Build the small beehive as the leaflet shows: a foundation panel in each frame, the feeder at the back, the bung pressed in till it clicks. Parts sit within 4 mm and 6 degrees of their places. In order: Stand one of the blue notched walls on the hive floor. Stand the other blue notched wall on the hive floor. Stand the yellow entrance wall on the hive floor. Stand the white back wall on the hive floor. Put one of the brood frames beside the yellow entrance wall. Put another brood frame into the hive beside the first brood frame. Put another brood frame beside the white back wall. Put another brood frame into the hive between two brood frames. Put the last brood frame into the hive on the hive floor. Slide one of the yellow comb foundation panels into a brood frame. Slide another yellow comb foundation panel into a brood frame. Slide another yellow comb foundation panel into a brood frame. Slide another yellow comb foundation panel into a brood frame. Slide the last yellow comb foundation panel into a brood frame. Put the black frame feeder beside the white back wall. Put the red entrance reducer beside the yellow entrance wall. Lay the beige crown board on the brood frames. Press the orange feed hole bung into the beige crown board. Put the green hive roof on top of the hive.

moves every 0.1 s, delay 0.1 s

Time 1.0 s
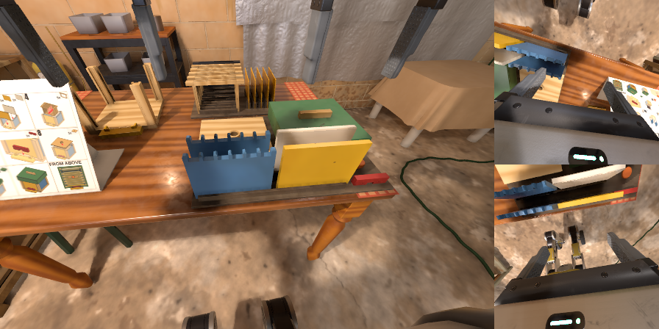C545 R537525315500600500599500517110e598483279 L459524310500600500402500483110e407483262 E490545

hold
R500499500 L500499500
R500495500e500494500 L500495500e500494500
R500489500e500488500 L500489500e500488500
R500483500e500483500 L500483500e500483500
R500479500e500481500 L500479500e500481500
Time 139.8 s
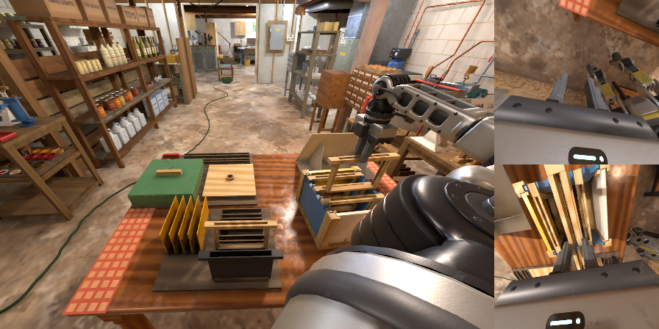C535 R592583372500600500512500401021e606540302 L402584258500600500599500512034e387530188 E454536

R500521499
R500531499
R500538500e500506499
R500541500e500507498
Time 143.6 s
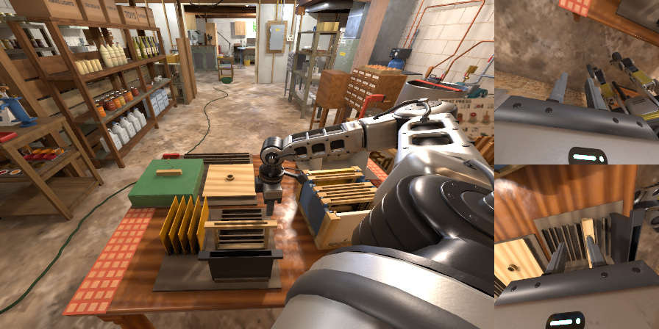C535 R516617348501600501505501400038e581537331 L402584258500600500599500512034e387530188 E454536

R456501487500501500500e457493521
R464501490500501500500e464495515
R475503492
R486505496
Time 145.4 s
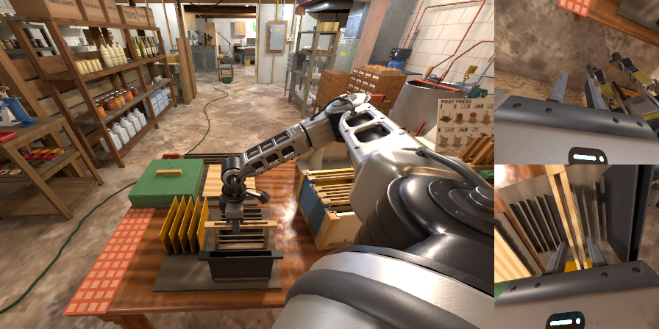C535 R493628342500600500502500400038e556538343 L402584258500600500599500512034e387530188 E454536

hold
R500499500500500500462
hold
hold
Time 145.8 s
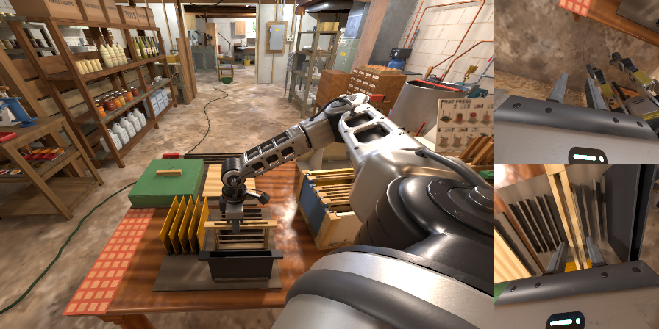C535 R493628342500600500502500400023e556538343 L402584258500600500599500512034e387530188 E454536

hold
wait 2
R500489500
R500477500
R500467500
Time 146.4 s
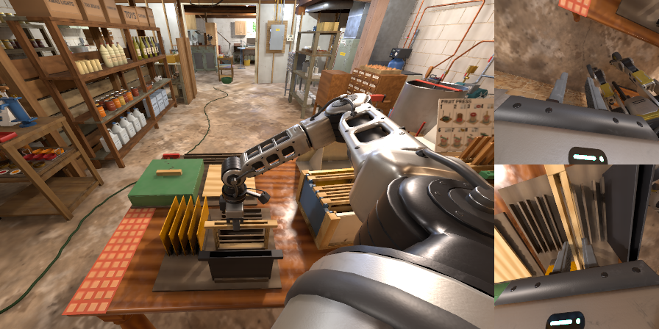C535 R493626342500600500502500400021e557537342 L402584258500600500599500512034e387530188 E454536

R501461501
R507457504
R515456507
R524458511500499500500
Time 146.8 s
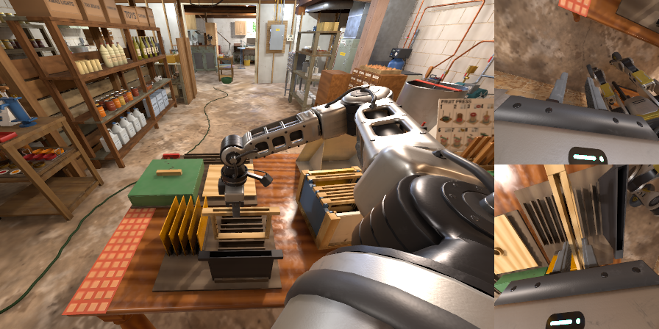C535 R494610342500600500502500400021e563533340 L402584258500600500599500512034e387530188 E454536

R530461514
R534465515
R536468517500499499500
R540474519
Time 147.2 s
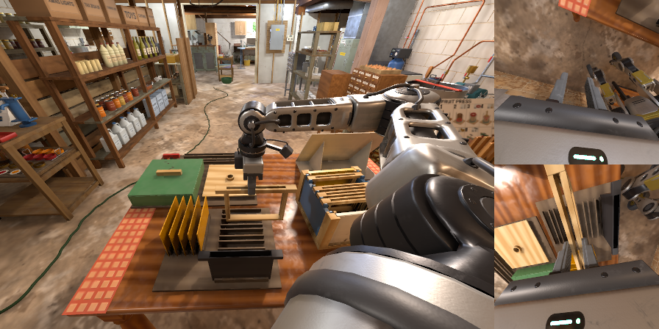C535 R507592348500600500503500400021e577532334 L402584258500600500599500512034e387530188 E454536

R543480520500499500500
R545488521500498500500
R546494522e520514480
R547498523500499499500e517515481
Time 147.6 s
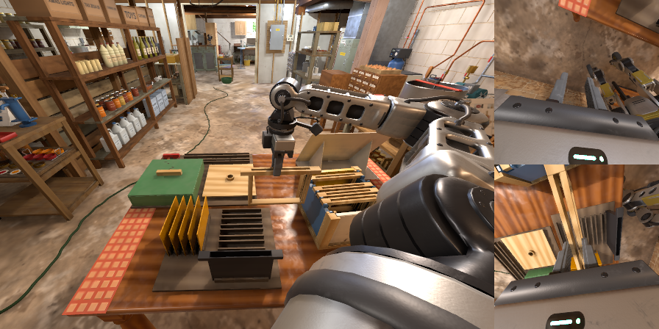C535 R525583357499600500506500400021e590537324 L402584258500600500599500512034e387530188 E454536

R547499523500499499500e515512483
R547500522500499500500e511509486
R547501522500499499500e509508488
R547500523501498499500e506507491
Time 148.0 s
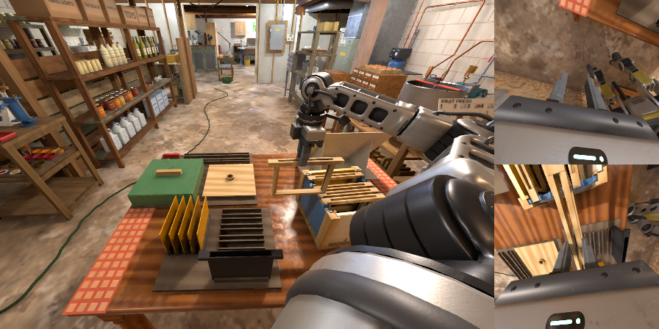C535 R546582366499600499507500400021e596542317 L402584258500600500599500512034e387530188 E454536

R547499523e504504494
R547500522500499500500e503503495
R547500522500499500500
R545499522
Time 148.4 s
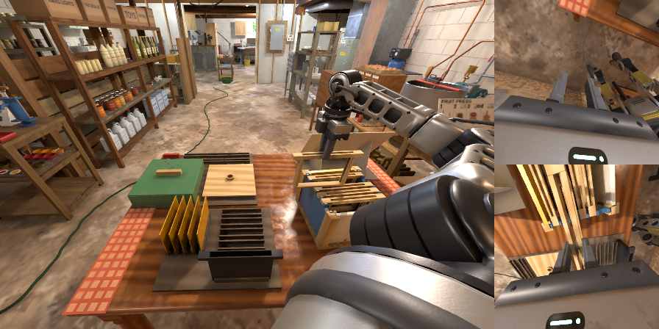C535 R567582376499600499510500400021e598544314 L402584258500600500599500512034e387530188 E454536

R543499521501499499500
R536500518501498499500
R528500514
R517502509
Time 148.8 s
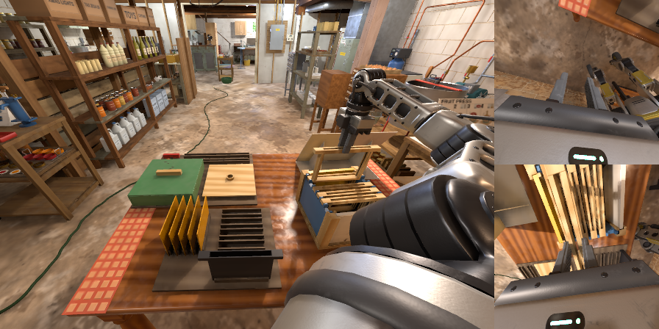C535 R585582385499600499511500401021e598542315 L402584258500600500599500512034e387530188 E454536

R508504505
R502503503
R500501501
hold
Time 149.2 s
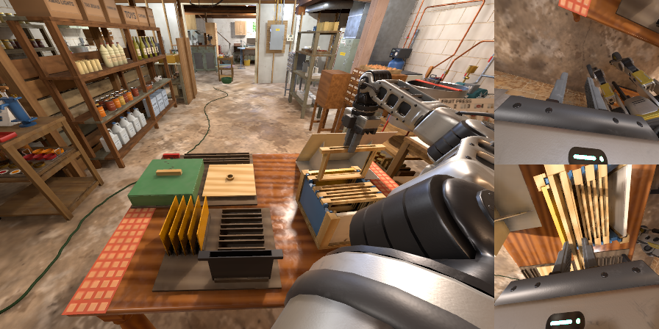C535 R590583387500600500512500401021e597541316 L402584258500600500599500512034e387530188 E454536

hold
hold
R499510501
R499521501
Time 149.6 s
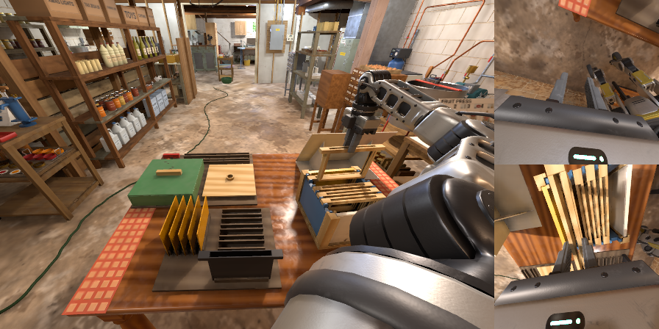C535 R590584387500600500512500401021e597541316 L402584258500600500599500512034e387530188 E454536

R500531500e501507498
R500538500
R500541500
R500541500
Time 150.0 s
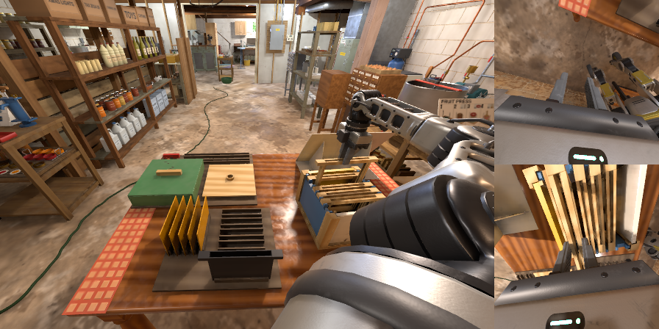C535 R590599387500600500512500401021e597543316 L402584258500600500599500512034e387530188 E454536

R500537500
R500532500
R500524500
R500517500
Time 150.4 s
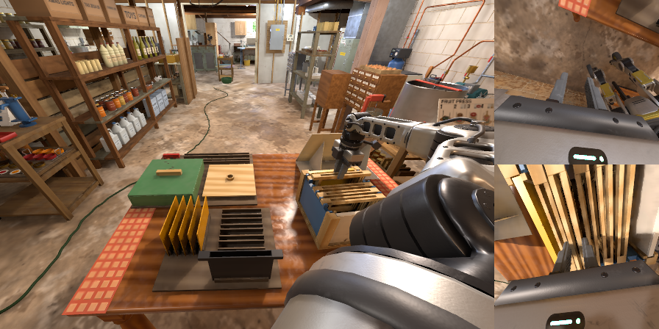C535 R590615387500600500512500401021e596543317 L402584258500600500599500512034e387530188 E454536

R500512500
R500508500
R500504500
hold
